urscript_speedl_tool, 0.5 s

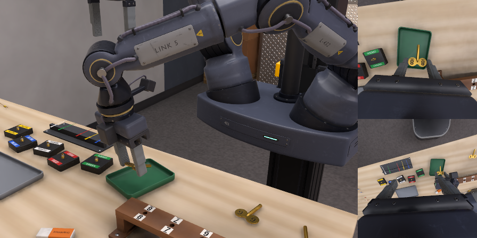R -148 123 782, 0 100 0, 73 0 -68, 110. L -97 364 620, 15 98 11, 69 -3 -73, 49. Camera 424, 0 39 92, 100 0 0

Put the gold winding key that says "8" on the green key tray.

speedl(in_tool([0.000, -0.001, 0.000, 0.00, 0.00, 0.00]), a=5) # right
rq_move(0) # right
speedl(in_tool([0.005, -0.023, 0.029, 0.02, 0.21, 0.06]), a=5) # left
rq_move(165) # left
